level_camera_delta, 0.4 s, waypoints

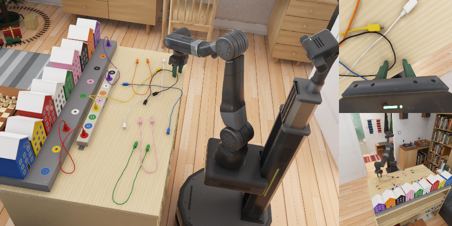R 121 1082 1408, 0 100 0, 63 0 78, 40. Base. Camera 1962, 5 70 71, 100 -7 0

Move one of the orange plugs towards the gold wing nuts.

R487458503500502500484 B500500500
